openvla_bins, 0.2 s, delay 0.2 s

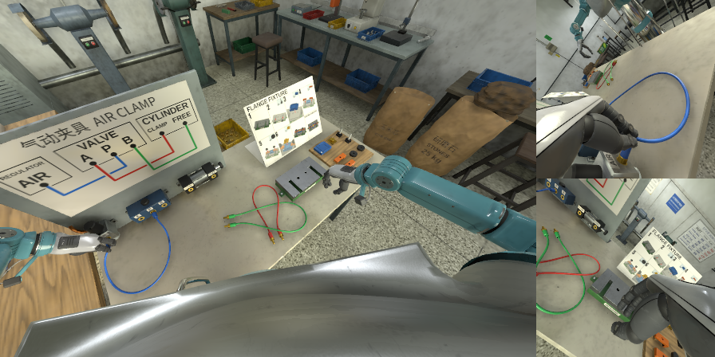R 231 34 646, 0 56 83, -58 -67 46, 20, tips 15 29 124, 24 64 126, 6 64 125. L -559 239 619, -3 43 90, -97 21 -13, 0, tips 16 -40 125, 25 -50 125, 7 -56 128. Base. Camera 715, 0 -56 -83

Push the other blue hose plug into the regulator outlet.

128 128 128 128 128 128 54 128 128 128 128 128 128 128 128 128 129 128 129 128 128 128 0 128 128 128 128 128 128 128 128 128 128 128 128
